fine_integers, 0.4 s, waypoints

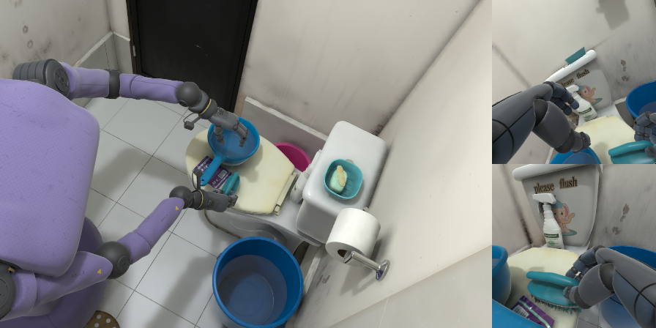R 695 185 54, 30 62 -72, 90 -44 0, 9, tips 16 28 105, 26 53 106, 7 53 106. L 692 281 233, 31 -22 -92, -93 12 -34, 44, tips 17 -10 106, 26 -70 107, 7 -70 107. Camera 558 -433 1310, 14 50 -85, 99 -1 16
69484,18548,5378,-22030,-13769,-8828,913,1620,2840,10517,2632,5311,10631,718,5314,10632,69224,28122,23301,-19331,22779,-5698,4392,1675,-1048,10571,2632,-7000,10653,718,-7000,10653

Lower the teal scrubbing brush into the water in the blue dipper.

69383,18569,5775,-22025,-13769,-8822,0,2068,6063,8863,2632,3143,9453,718,4144,10054,69223,28133,23297,-19332,22780,-5699,4445,1685,-994,10605,2632,-6971,10658,718,-6972,10658
